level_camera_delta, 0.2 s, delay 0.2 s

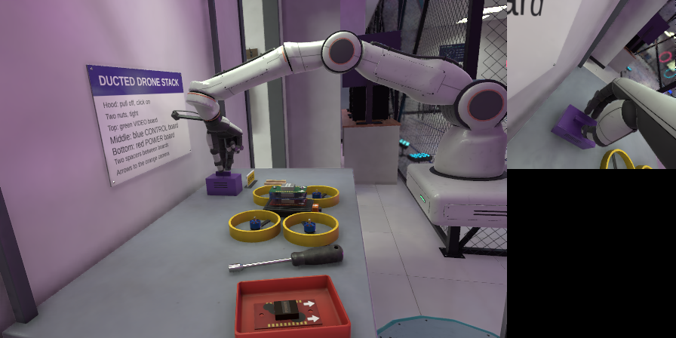R -131 248 1068, 2 100 3, 30 -3 95, 26, tips 21 43 177, 34 90 178, 9 90 178, -14 57 94, -31 56 85. Base. Camera 1215, -2 25 97, 100 8 0

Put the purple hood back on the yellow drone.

R497519501500500501500t500500499i500500500m500500500r500500501l500500500 B500500500
